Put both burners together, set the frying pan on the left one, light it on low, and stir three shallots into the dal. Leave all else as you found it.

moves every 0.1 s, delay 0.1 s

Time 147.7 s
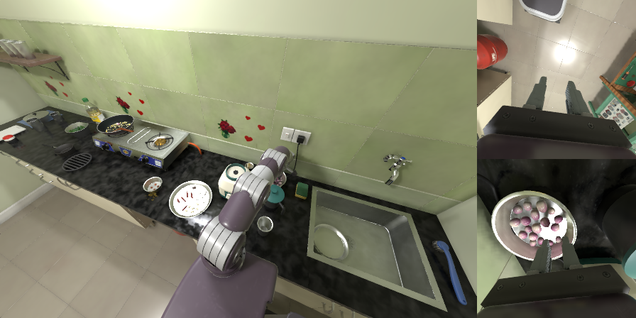C546 R552706398480598508474503403025e531609346 L374669215493600502474500403039e414554204 E431546

hold
R500507500500501499500
R500514500500502499500
R500517500
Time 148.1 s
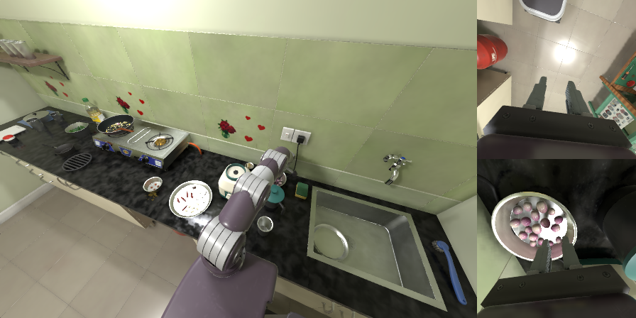C546 R552708398481598509473503404025e531612347 L374669215493600502474500403039e415554204 E431546

R500515500500501500500
R500512499
R500510499
R500509499
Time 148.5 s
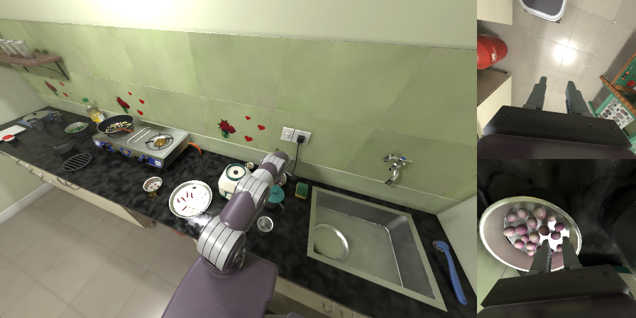C546 R552714398481598508472503404025e531618347 L374669215493600502474500403039e414554204 E431546

R500509499
hold
hold
R499500499500500500497
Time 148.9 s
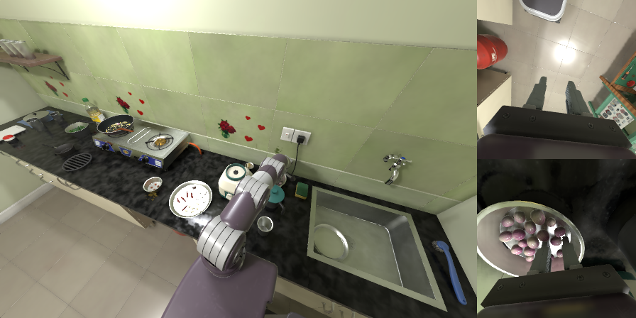C546 R553717399481598509472503404025e532620347 L374669215493600502474500403039e415554204 E431546

hold
R500500499501500500497
hold
R500501499500500500497
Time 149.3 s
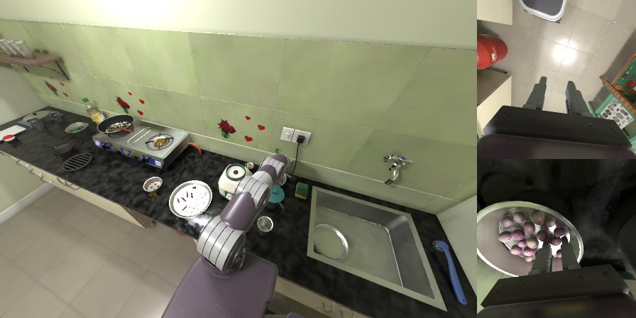C546 R553717399481598509472504404021e532620347 L374669215493600502474500403039e415554204 E431546

hold
R499501499500500500497
hold
hold
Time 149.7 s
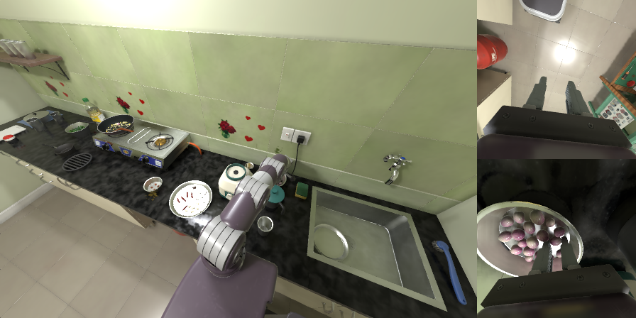C546 R553717399481598509472503404021e532620347 L374669215493600502474500403039e415554205 E431546

hold
hold
hold
hold
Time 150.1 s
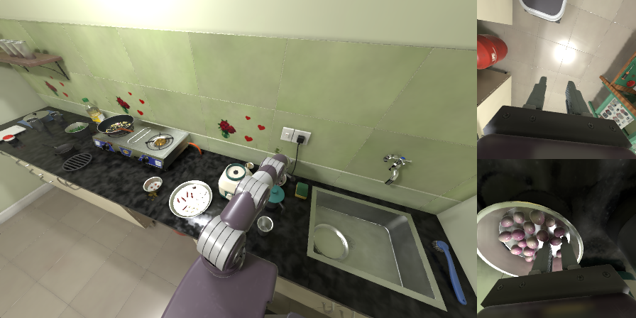C546 R553717399481598509472503404021e532620347 L374669215493600502474500403039e415554205 E431546

hold
hold
hold
hold
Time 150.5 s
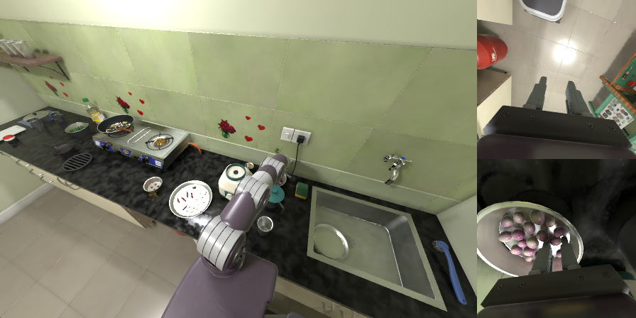C546 R553717399481598509472503404021e532620347 L374669215493600502474500403039e415554205 E431546

hold
hold
hold
hold
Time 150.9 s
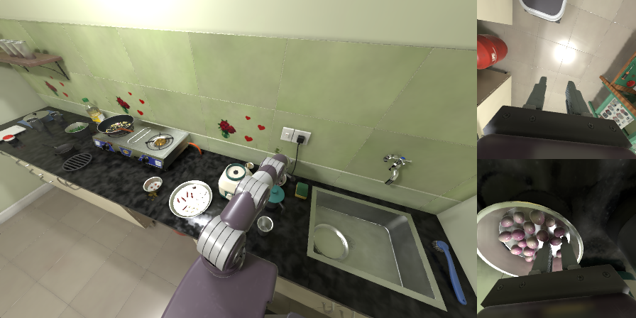C546 R553717399481598509472503404021e532620347 L374669215493600502474500403039e415554205 E431546

hold
hold
hold
hold
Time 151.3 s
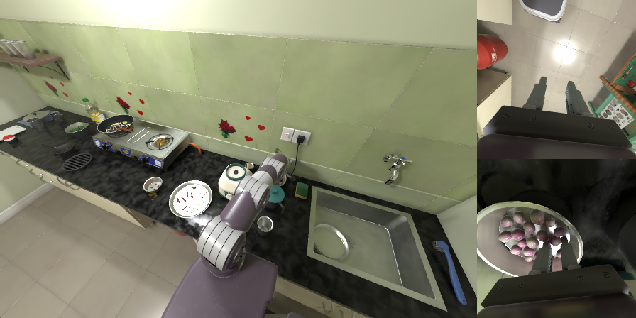C546 R553717399481598509472503404021e532620347 L374669215493600502474500403039e415554205 E431546

hold
hold
hold
hold
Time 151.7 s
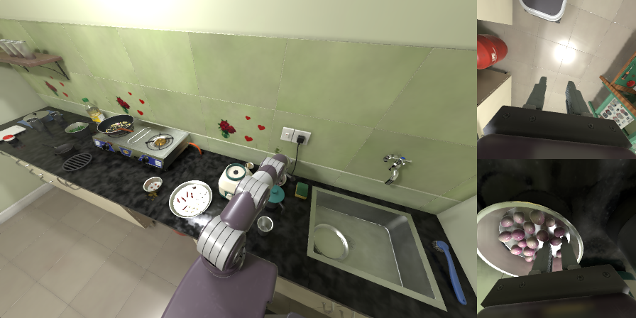C546 R553717399481598509472503404021e532620347 L374669215493600502474500403039e415554205 E431546

hold
hold
hold
hold
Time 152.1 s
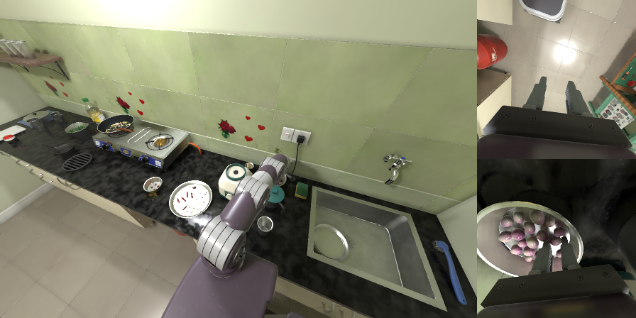C546 R553717399481598509472503404021e532620347 L374669215493600502474500403039e415554205 E431546

R498491499
R497479500
R497464501501500499500
R496455500501500498500
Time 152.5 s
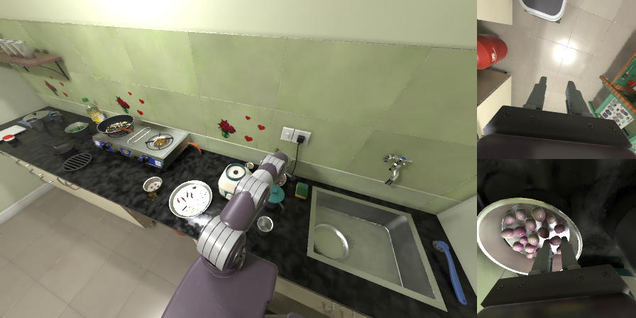C546 R552712399481598509472504404021e531612347 L374669215493600502474500403039e414554204 E431546

R495448501504500496500
R493445503506500494500
R489444505507500493500
R484445507508499492500
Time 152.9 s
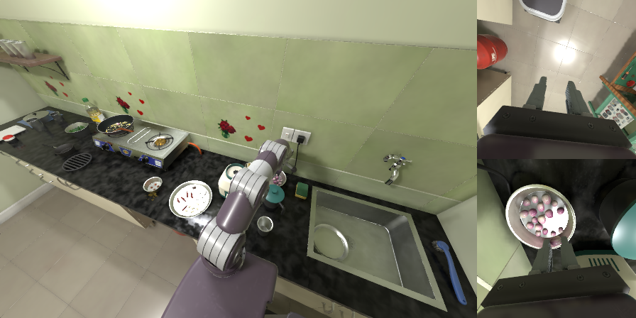C546 R550691400488598516472512405021e526589344 L374669215493600502474500403039e414554204 E431546

R475450510507497493500
R466457512506494494500
R458466515504492495500
R453472517503491496500
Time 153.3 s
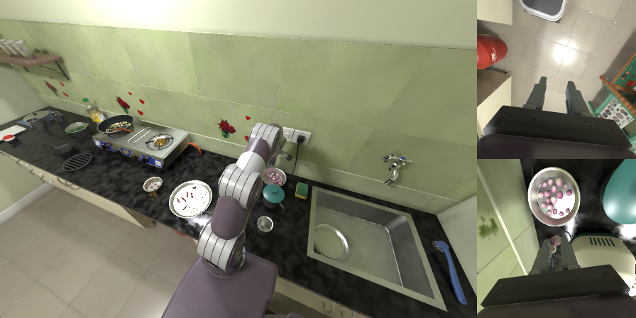C546 R539672405497597525479524405021e514573340 L374669215493600502474500403039e415554204 E431546

R450477517503490497500
R449480517503489498500
R448484517503489498500
R447487518503490498500
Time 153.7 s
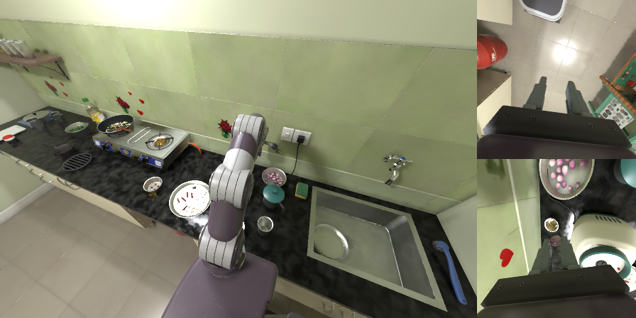C546 R518663413498596529494529404021e502568340 L374669215493600502474500403039e415554204 E431546

R446490518503490499500
R446492518503490499500
R446494518503490499500
R446496518503490499500
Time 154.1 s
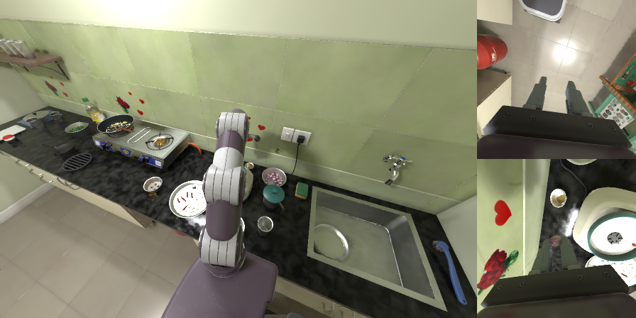C546 R496659421497595532509533406021e491569343 L374669215493600502474500403039e415554204 E431546

R446495519503490499500
R447495519503490499500
R447495518503491499500
R447496518504492499500
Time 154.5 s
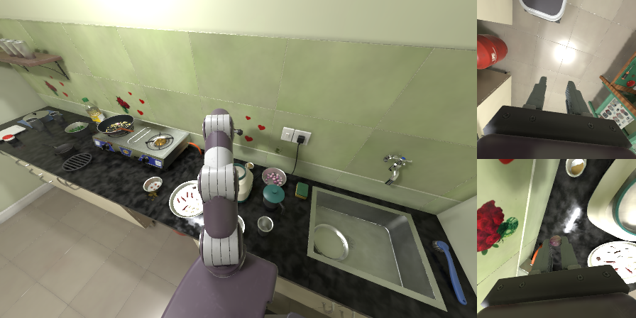C546 R474658429494594535523535409021e481574347 L374669215493600502474500403039e415554204 E431546

R447495518504492500500
R450495517504492500500
R460496513503494500500
R472497509502496500500
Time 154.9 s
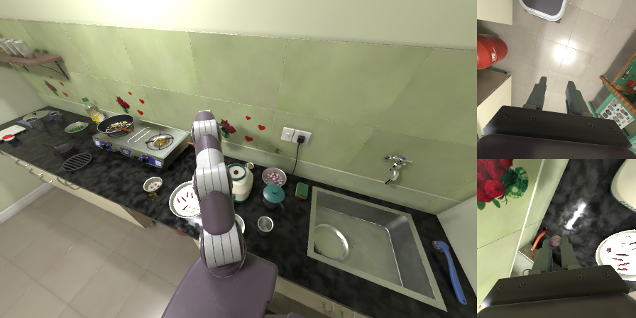C546 R452657437492592538533539414021e471582350 L374669215493600502474500403039e415554204 E431546

R486498504
R496498501
hold
hold
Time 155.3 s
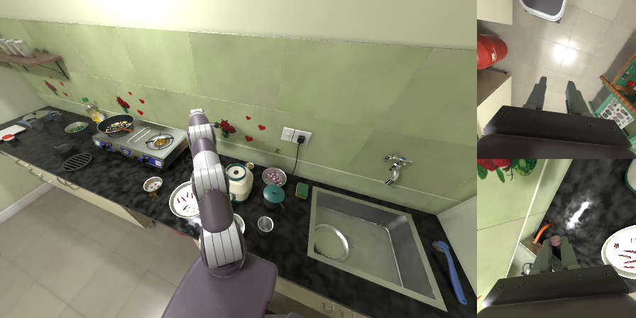C546 R447656439491592539535539415021e469585351 L374669215493600502474500403039e415554204 E431546

hold
R501499499501500500500
B501500500
B505500500
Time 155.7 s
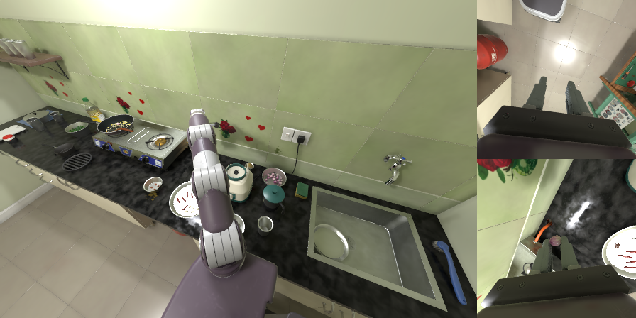C546 R447657439491591540535540415021e469584351 L374669215493600502474500403039e415554204 E431546

B510500500
R499499499 B516500500
B522500499
B528500499
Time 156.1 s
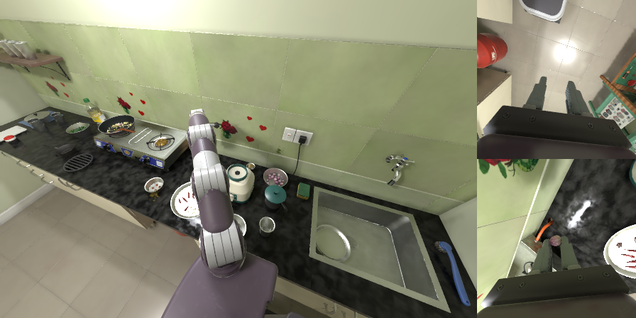C546 R447656439491591540535540416021e467584352 L374669215493600502474500403039e413554205 E431546

B533500499
B538500500
B543500500
B548500499
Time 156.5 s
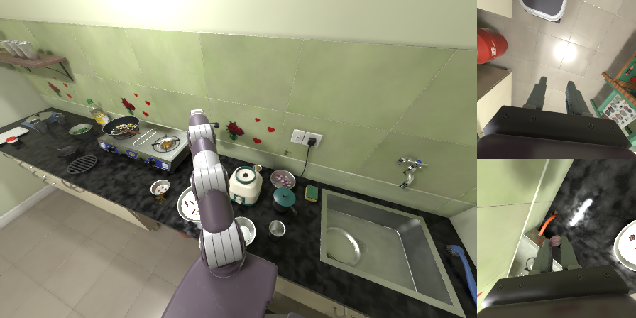C546 R447656439491591540535540416021e466584352 L374669215493600502474500403039e412554205 E431546

B552500499
B555500499
B559500499
B562500499
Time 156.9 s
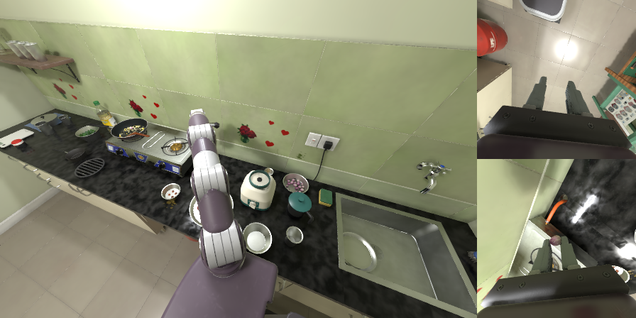C546 R447656439491591540535540416021e466584352 L374669215493600502474500403039e412554205 E431546

B565500499
B567500499
B570500499
B571500499
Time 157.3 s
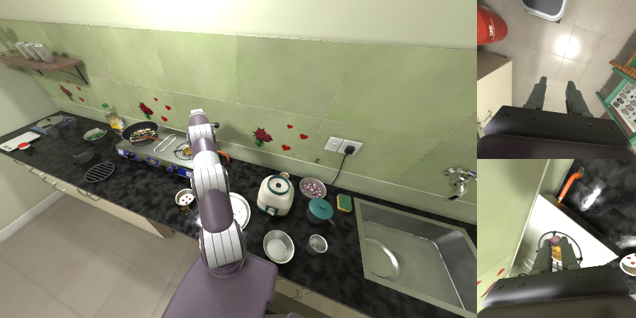C546 R447656439491591540535540416021e465584353 L374669215493600502474500403039e411554206 E431546

B572500499
B572500499
B572500499
B572499499
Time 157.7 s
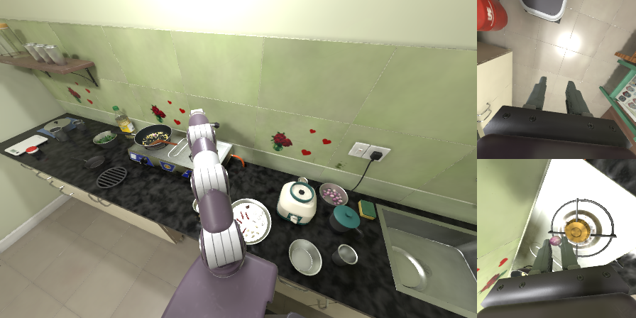C546 R447657439491591540535540416021e466584353 L374669215493600502474500403039e412554205 E431546

B572499499
B570500499
B568500499
B566500499
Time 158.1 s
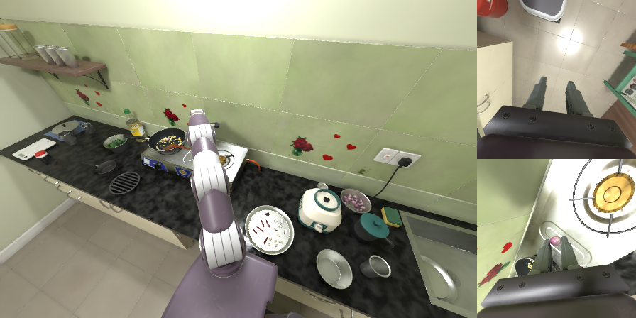C546 R447657439491591540535540415021e466584352 L374669215493600502474500404039e412554205 E431546

B563500499
B560500499
B557500499
B553500499
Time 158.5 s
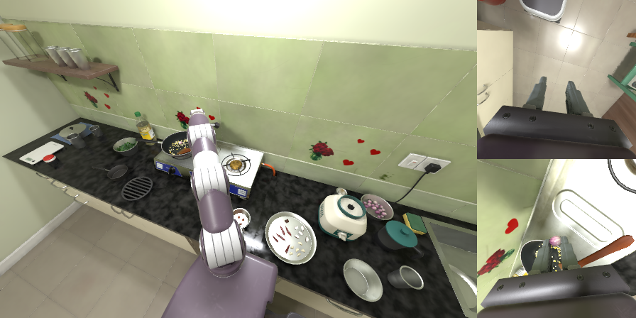C546 R447656439491591540535540416021e467584352 L375669215493600502474500403039e413554205 E431546

B548500499
B544500499
B540500499
B535500499
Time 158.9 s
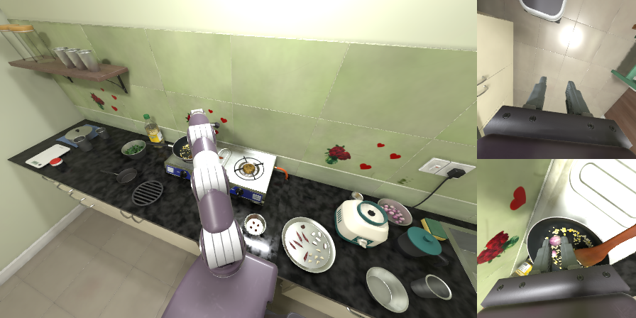C546 R447657439491591540535540416021e468584352 L375669215493600502474500403039e414554205 E431546

B529500500
B524500500
B518500500
B512500500
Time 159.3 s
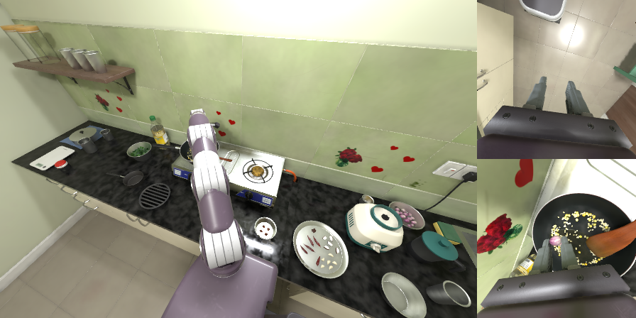C546 R448657439491591540535540415021e469584351 L375669215493600502474500403039e415554204 E431546

B506500500
hold
hold
hold
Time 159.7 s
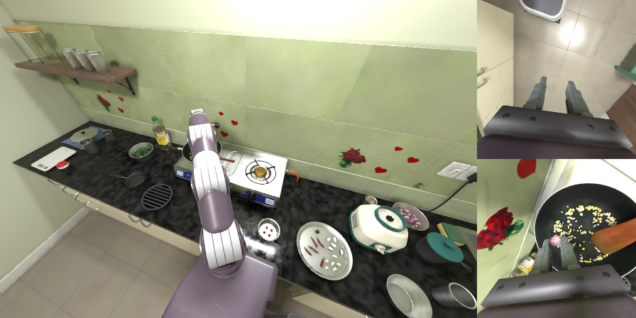C546 R447656439491591540535540416021e470584351 L375669215493600502474500403039e416554204 E431546

hold
hold
hold
hold
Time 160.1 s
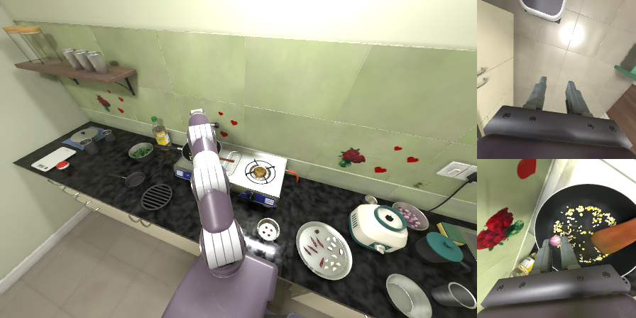C546 R447656439491591540535540416021e469584351 L374669215493600502474500403039e415554204 E431546

hold
hold
hold
hold
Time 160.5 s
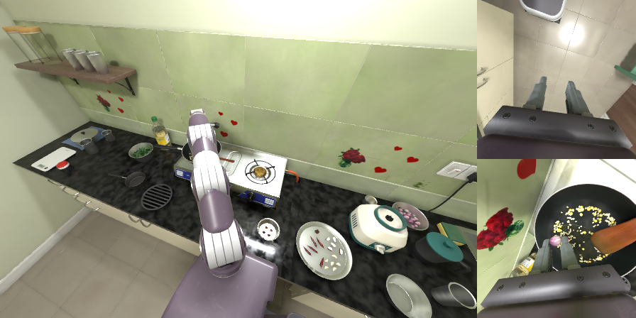C546 R447656439491591540535540416021e469584351 L374669215493600502474500403039e415554204 E431546

hold
hold
hold
hold
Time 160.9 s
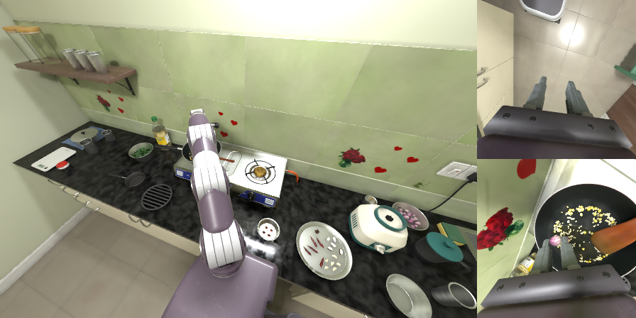C546 R447656439491591540535540416021e469584351 L374669215493600502474500403039e415554204 E431546

hold
hold
hold
hold
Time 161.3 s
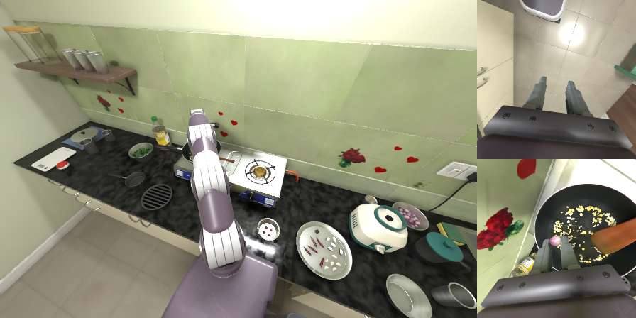C546 R447656439491591540535540416021e469584351 L374669215493600502474500403039e415554204 E431546

hold
hold
R501500498
R501511496499500500500
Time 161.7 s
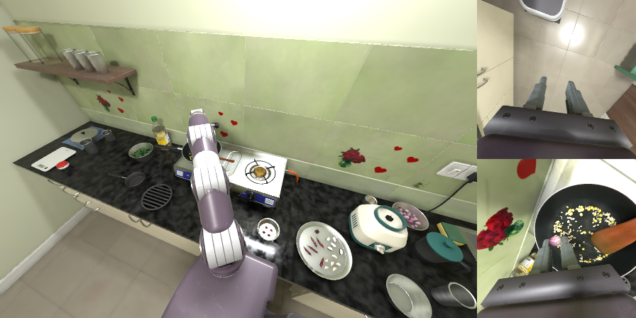C546 R447657439491591540535540416021e469584351 L374669215493600502474500403039e415554204 E431546

R501524494498500500500
R501532493498500500500
R501533494498500500500
R501528496
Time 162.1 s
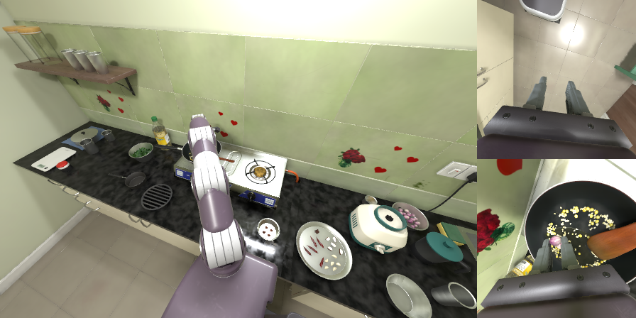C546 R447667437491592537535538414021e469590353 L374669215493600502474500403039e415554204 E431546

R501520498500500500507
R501509499
R500502499
hold
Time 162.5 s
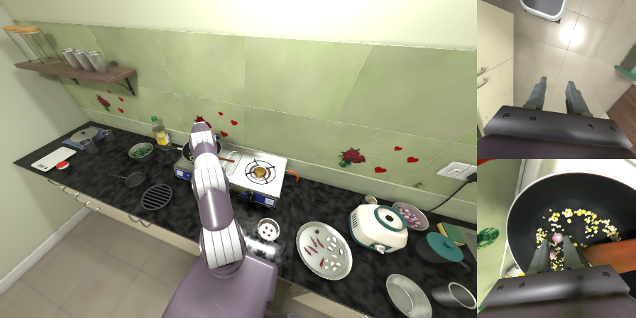C546 R447675437491593536535537414028e469593354 L374669215493600502474500403039e415554204 E431546

hold
R501498499
hold
hold
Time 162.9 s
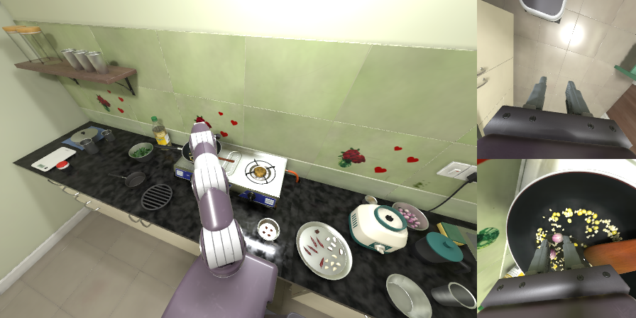C546 R447675437491593537535537414028e469593354 L374669215493600502474500403039e415554204 E431546

hold
hold
hold
R501498498
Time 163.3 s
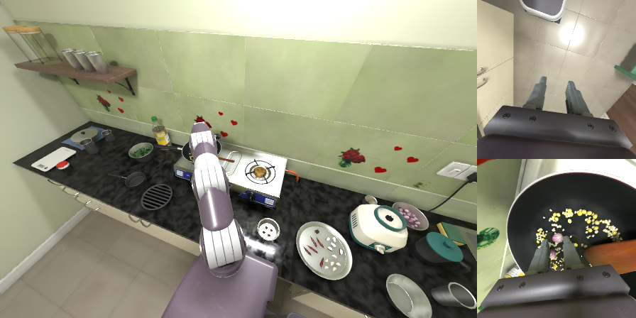C546 R447675437491593537535537414028e469593354 L374669215493600502474500403039e415554204 E431546

hold
hold
hold
hold
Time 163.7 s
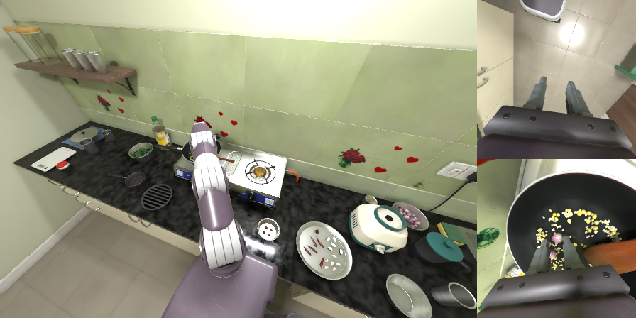C546 R447675437491593537535537414028e469593354 L374669215493600502474500403039e415554204 E431546

hold
hold
hold
hold
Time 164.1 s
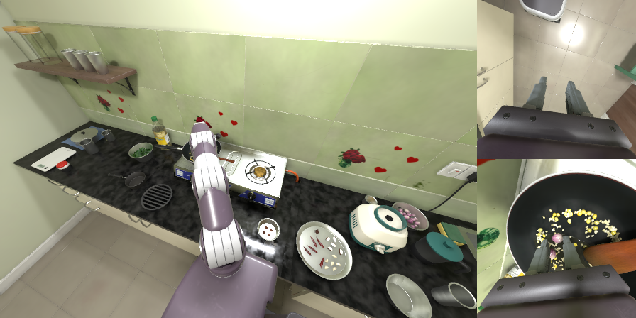C546 R447675437491593537535537414028e469593354 L374669215493600502474500403039e415554204 E431546

hold
hold
hold
hold
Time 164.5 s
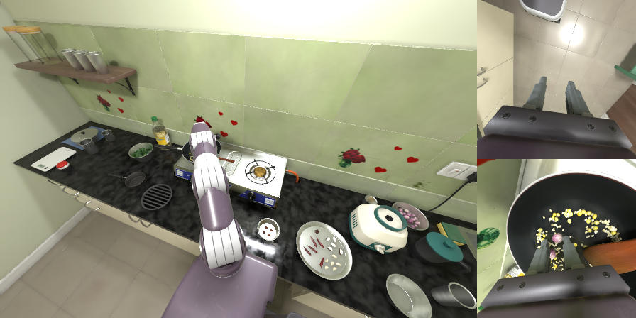C546 R447675437491593537535537414028e469593354 L374669215493600502474500403039e415554204 E431546

hold
R503486498500502501500
R506473497500506503500
R512460496500511504500
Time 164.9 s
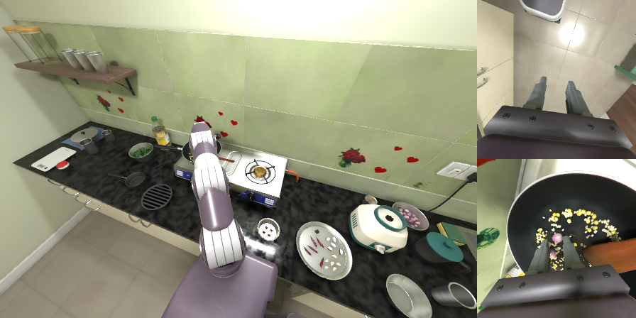C546 R448671437491592537533538414028e470589352 L374669215493600502474500403039e415554204 E431546

R519457494500514506500
R531463492500519507500
R543476490500522507500
R551488489500524507500
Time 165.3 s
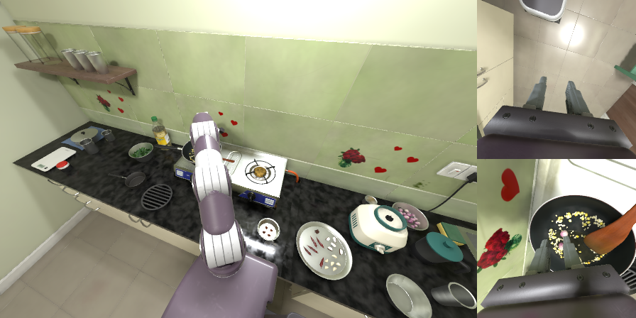C546 R458656435492591540509540409028e476576348 L374669215493600502474500403039e415554204 E431546

R554496488500524508500
R555499487500524507500
R555499487500524507500
R554500488501525507500
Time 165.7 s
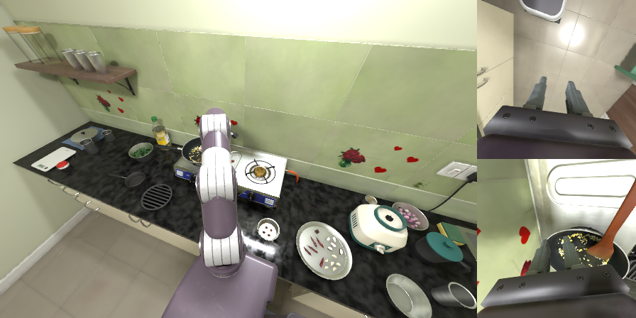C546 R479654430496590543473540412028e486569343 L374669215493600502474500403039e415554204 E431546

R554501488501525507500
R554503488501525508500
R555505487502526508500
R555507487502526508500
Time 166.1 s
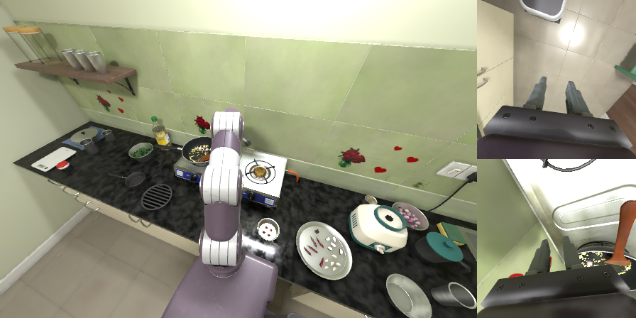C546 R502656426501589545440536429028e496567340 L374669215493600502474500403039e415554204 E431546

R554508488503526508500
R553509488503526508500
R552511488503526508500
R552513488504526508500
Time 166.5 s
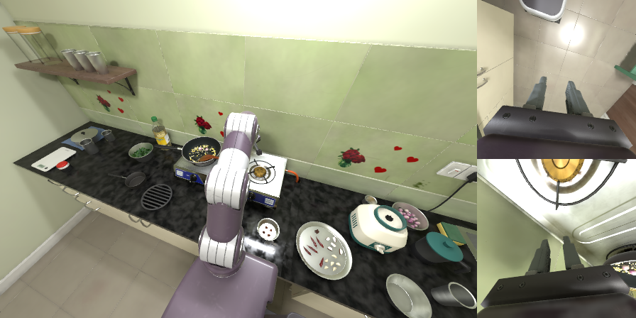C546 R524659421508588547414530458028e505568339 L374669215493600502474500403039e415554204 E431546

R552513489504526508500
R551513489504525508500
R548512489504524507500
R539510490504519505500
